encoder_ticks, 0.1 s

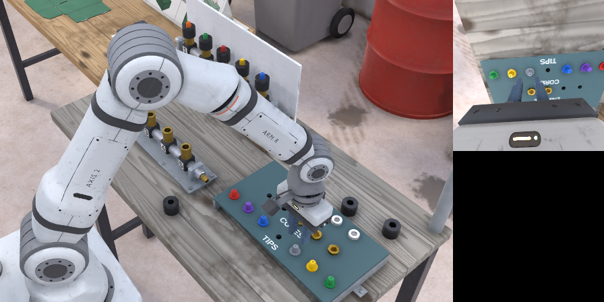R joints 21 25 114 1 42 -26, 502 -169 111, -1 1 -100, -7 100 1, 24. Torso joints 517. Base. Camera -29 -668 1048, 41 59 -70, 82 -58 -1
2290,2327,3342,2058,2529,1751,24,517,0,0,2048

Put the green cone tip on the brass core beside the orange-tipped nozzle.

2351,2364,3286,2051,2547,1695,24,517,0,0,2048
